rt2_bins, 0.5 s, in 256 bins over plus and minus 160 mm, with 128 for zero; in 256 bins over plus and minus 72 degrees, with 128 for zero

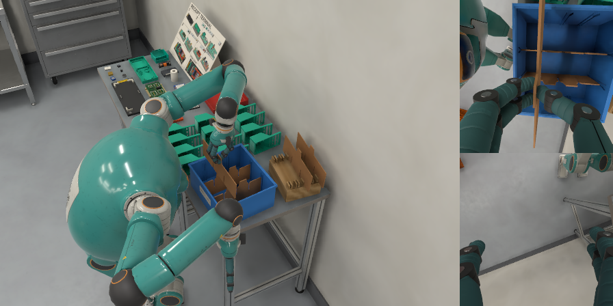R 299 -381 1042, -1 0 -100, 0 100 0, 126, tips 0 -75 146, 12 74 147, -12 74 147. L 303 66 1025, -11 4 -99, 90 43 -8, 0, tips 0 7 144, 12 -7 146, -12 -7 146. Base. Camera 243 -1112 2201, 6 71 -70, 100 -8 0

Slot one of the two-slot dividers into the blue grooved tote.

0 128 128 128 128 128 128 0 128 128 128 128 128 128 128 128 128 128 128 114 127 128 128 254 128 128 129 128 128 128 128 128 128 128 128 128
